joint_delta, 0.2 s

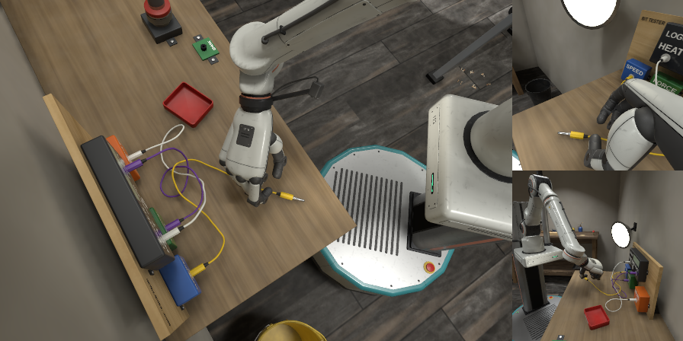R joints -1 42 99 -109 -75 102, 522 173 45, -42 12 -90, 26 97 1, 11, tips 24 43 155, 25 90 157, 9 62 106, -14 57 94, -30 55 85. Torso joints 529. Base. Camera 574 400 745, -1 -34 -94, -97 -21 9

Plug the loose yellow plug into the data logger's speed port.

R493520485490481502500t500500500i499500500m500500500l500500500
